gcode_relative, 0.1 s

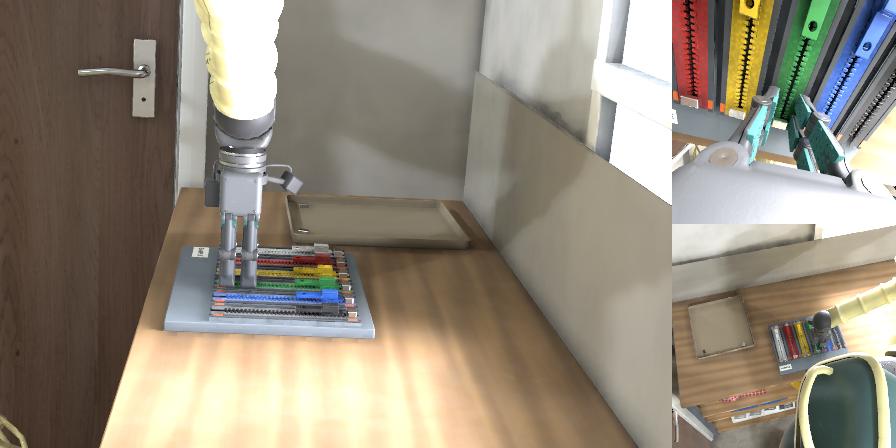R 413 -416 40, 0 0 -100, -54 -84 0, 24. Base. Camera -390 -1676 509, 59 77 -26, 80 -59 6

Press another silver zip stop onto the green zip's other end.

G91 G1 X0.0 Y0.0 Z0.0 A0.0 B0.0 C0.0 S30.2
